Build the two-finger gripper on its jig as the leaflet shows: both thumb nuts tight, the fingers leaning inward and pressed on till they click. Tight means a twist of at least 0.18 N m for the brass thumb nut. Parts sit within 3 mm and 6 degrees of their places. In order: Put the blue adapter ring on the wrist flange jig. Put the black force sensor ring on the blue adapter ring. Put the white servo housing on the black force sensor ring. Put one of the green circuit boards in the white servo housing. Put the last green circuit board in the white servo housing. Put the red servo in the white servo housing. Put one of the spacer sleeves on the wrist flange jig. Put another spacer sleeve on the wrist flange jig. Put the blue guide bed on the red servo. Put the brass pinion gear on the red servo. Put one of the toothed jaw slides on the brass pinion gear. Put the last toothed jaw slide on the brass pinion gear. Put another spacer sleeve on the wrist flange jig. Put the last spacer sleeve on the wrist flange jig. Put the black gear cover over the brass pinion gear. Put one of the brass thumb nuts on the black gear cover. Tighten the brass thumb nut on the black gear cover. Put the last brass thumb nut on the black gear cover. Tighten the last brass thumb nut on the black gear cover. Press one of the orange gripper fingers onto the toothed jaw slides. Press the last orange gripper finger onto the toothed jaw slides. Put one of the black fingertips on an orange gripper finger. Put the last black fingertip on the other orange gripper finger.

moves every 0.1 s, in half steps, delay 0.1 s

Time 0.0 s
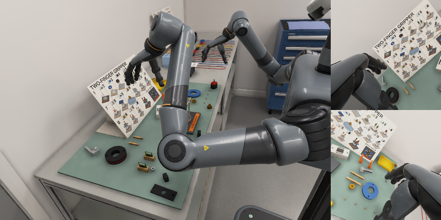C533 R555601514499600500412499548096t517487622i529606624m506607625r482607621e635623495 L477579421500600500588500452096t517513622i529394623m506393625r482393621e500594344

hold
Re519486507
Re547462514
Re564444515
Re565436513
Re562434510
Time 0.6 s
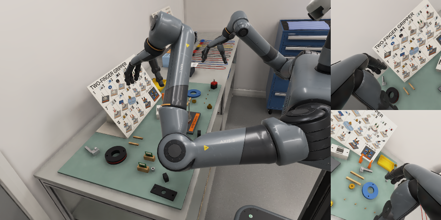C533 R555602514500600500412500548096t517487622i529606623m506607625r482607621e643615498 L476579422500600500588500452096t517513622i529394623m506393625r482393621e500594344

R500498500e557430506
Re548428501
Re544428497
Re541430493
Re528446493
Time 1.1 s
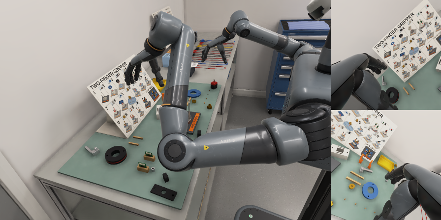C533 R555601514500600499412500548096t517487622i529606623m506607625r482607621e658596499 L476579422500600500588500452096t517513622i529394623m506393625r482393621e500594344

hold
hold
R497504501 L499500497500502500500
R489518508502504501500 L500506482500514500500e499502470
R478536514502510501500 L498512463500528500500e499502433
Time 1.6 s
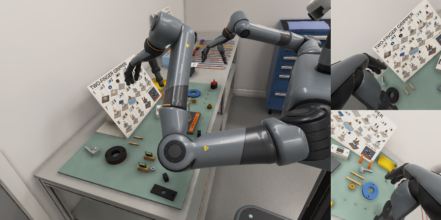C533 R554603515499600500413499549096t517487622i529606623m506607625r482607621e661588498 L477580420500600500585500448096t517513622i529394623m506393625r482393621e500595341

R465556521500516500500 L496520440500542500500e505498393
R455570525500522500500 L493526423501554498500e516498375
R452578530501526503500e466474515 L493530412501560498500e529514381
R451582536503526504500e450528520 L495530409501562498500
R449586537501526503500e439572521 L497532410501560498500
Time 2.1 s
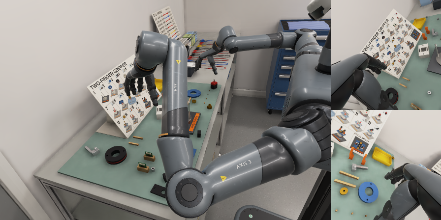C533 R544620522499600500423499564096t517487622i529606623m506607625r482607621e656581501 L475586402499600500555501417096t517513622i529394623m506393625r482393621e504595317

R448586535501526503500 L494532411501552498500
R450580529504524502500 L493534405500532500500
R456570523504522502500 L492534401
R464554518502516501500 L494532406
R476538513502510501500 L498528417
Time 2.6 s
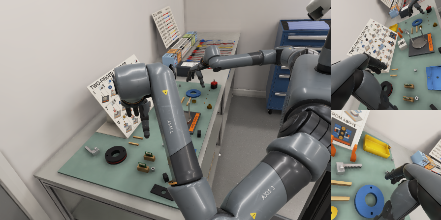C533 R531641530499600501439498580096t517487622i529606623m506607625r482607621e640600504 L474595377499600501527502404096t517513622i529394623m506393625r482393621e516605298

R488522507502506501500 L497522437
R496508503 L497516456
L499508475
hold
hold
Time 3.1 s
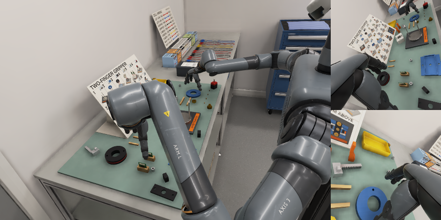C533 R529644532498600502442498582096t517487622i529606623m506607625r482607621e635604503 L474600364499600501527501404096t517513622i529394623m506393625r482393621e524610291

hold
R501516503
R503534504
R504542502
R502542501
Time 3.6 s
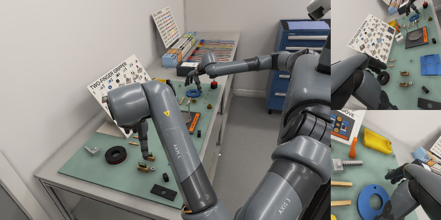C533 R529650533498600502442498582096t517487622i529606623m506607625r482607621e636607503 L474600364499600501527501404096t517513622i529394623m506393625r482393621e524610291

R502538501
R502530501
R500516500
hold
R500500500
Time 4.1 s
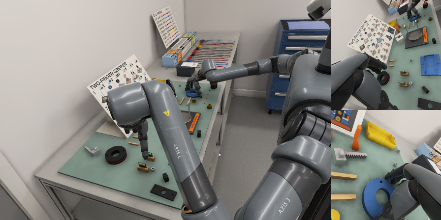C533 R529657533498600502442497582096t517487622i529606623m506607625r482607621e636609502 L474600364499600501527501404096t517513622i529394623m506393625r482393621e524610291

Rt500502501i500498501m500497500r500497500
Rt500504501i500496501m500495500r500495500
Ri500496501m500495500r500495500
Rt500505501i499494500m500495500r500495500
Rt500508501i499494500m500495500r500495500
Rt500508501i500499500m500495500r500495500
Rt500501500i500502500m500495500r500495500
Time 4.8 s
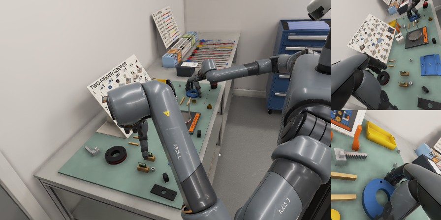C533 R529657533498600502442498582088t517494623i528598624m506599624r483598621e636609502 L474600364499600501527501404096t517513622i529394623m506393625r482393621e524610291

Rm500499500r500495500
Rt500512502i499492501m500497500
Rt500523502i499486502m500495500
R500498500t501532501i499483501m500492500
R500488500i499484502
R499476502i499483502m500491501r500499500
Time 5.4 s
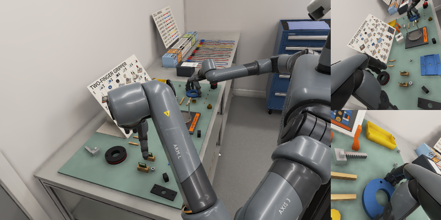C533 R529657533499600502442498582085t516497624i528598624m506598624r483592621e636609502 L474600364499600501527501404096t517513622i529394623m506393625r482393621e524610291

R500464500t503529501
R500456500m500490500e501478507 L501500498
R500458500e501478507
R500468500e502484505
R500482500
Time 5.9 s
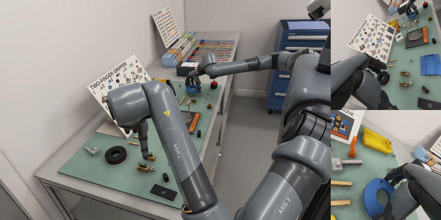C533 R529648533498600502442497582084t516498624i528599625m506598625r483592621e636605503 L474600364499600501527501404096t517513622i529394623m506393625r482393621e524610291

hold
Rt504528501i498481502
hold
hold
Re501474507
